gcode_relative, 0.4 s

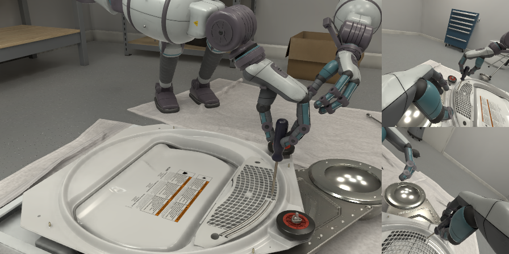R 959 -97 273, 1 -1 -100, 71 70 0, 14, tips 21 40 153, 34 76 154, 8 73 154. L 825 96 283, -7 -71 -70, -100 9 0, 46, tips 21 -25 153, 34 -91 155, 9 -92 154. Camera 1542 -504 600, -86 30 -41, 33 94 0

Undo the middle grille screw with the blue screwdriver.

T1 G91 G1 X-0.8 Y1.2 Z-0.7 A0.1 B-0.1 C-26.5 S0.3
T2 G91 G1 X0.0 Y0.6 Z0.0 A0.0 B0.0 C0.0 S46.9
